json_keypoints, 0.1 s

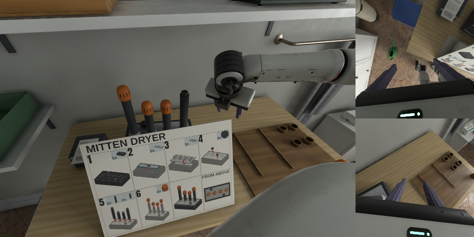R 412 -440 210, 22 -50 -84, -91 -41 0, 60. L 381 260 275, 0 0 -100, 20 -98 0, 128. Base. Head -32 42. Camera 141 -44 570, 63 -39 -67, -53 -85 0
{"right": {"points": [385.6, -380.2, 310.8, 448.7, -424.1, 210.3, 375.2, -456.7, 210.6]}, "left": {"points": [381.0, 260.1, 395.4, 395.5, 187.5, 275.4, 366.2, 332.6, 275.4]}, "base": [0.0, 0.0, 0.000], "head": [-0.559, 0.734]}

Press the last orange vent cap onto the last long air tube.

{"right": {"points": [373.2, -423.4, 295.1, 428.2, -477.7, 194.9, 350.3, -497.8, 195.2]}, "left": {"points": [380.9, 259.8, 395.5, 395.3, 187.4, 275.4, 366.1, 332.5, 275.6]}, "base": [-0.1, -0.1, 0.000]}
